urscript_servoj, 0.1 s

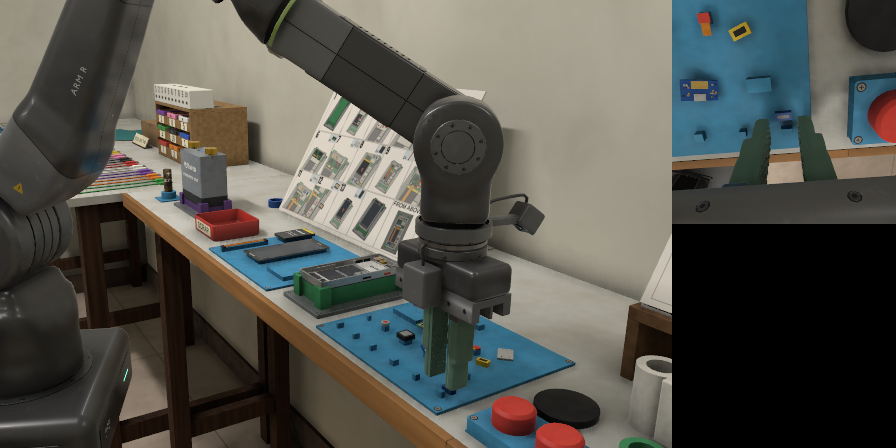R joints 18 40 82 0 58 -41, 530 -223 26, 0 0 -100, 39 -92 0, 21. Torso joints 345. Camera 340 -779 333, 14 95 -27, 99 -14 0
servoj([0.3189, 0.6943, 1.4364, 0.0025, 1.0110, -0.7208])
rq_move(206)
set_torso([0.345])

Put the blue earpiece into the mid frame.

servoj([0.3177, 0.7075, 1.4462, 0.0027, 0.9864, -0.7198])
